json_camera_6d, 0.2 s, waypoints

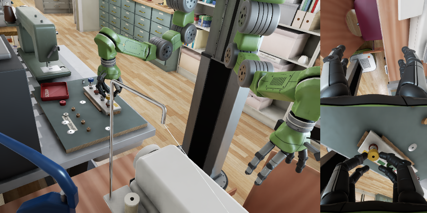R -222 -59 1055, -8 77 63, -96 -22 14, 24, tips 18 -20 147, 18 20 147, -18 20 146, -18 -19 147. L 313 172 643, -12 85 52, -92 11 -38, 126, tips 18 74 147, 18 -74 147, -18 -74 147, -18 74 147. Base. Camera 625, 12 -85 -52
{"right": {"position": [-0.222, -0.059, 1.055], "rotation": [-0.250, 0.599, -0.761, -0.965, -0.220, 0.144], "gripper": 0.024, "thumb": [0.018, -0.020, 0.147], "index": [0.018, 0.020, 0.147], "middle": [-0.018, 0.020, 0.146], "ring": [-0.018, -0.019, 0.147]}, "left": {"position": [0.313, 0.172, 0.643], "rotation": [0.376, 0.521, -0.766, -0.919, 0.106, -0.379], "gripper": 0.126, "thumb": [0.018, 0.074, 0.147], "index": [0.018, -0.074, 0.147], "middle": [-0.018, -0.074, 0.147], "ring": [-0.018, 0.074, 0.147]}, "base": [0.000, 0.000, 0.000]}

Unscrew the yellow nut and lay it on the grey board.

{"right": {"position": [-0.225, -0.060, 1.055], "rotation": [-0.045, 0.635, -0.772, -0.993, -0.113, -0.035], "gripper": 0.008, "thumb": [0.018, -0.012, 0.144], "index": [0.018, 0.009, 0.143], "middle": [-0.018, 0.010, 0.142], "ring": [-0.018, -0.010, 0.143]}, "left": {"position": [0.313, 0.172, 0.643], "rotation": [0.376, 0.521, -0.766, -0.919, 0.107, -0.379], "gripper": 0.126, "thumb": [0.018, 0.074, 0.147], "index": [0.018, -0.074, 0.147], "middle": [-0.018, -0.074, 0.147], "ring": [-0.018, 0.074, 0.147]}, "base": [0.000, 0.000, 0.000]}
